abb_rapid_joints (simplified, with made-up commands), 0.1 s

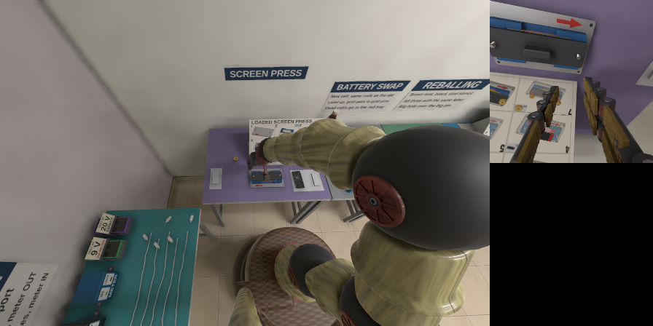R joints -13 -17 42 118 0 13 3, 477 101 796, 38 9 -92, -17 98 2, 41. Torso joints 27. Camera 42 187 1505, 53 -4 -85, -8 -100 0
MoveAbsJ [-12.7,-17.0,41.8,118.4,-0.1,13.4,3.1], v10, fine, tool0;
g_MoveTo 40.7;
Set_torso [27.4];

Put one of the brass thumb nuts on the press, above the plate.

MoveAbsJ [-14.4,-15.2,41.7,116.6,-1.4,13.3,-21.7], v150, fine, tool0;
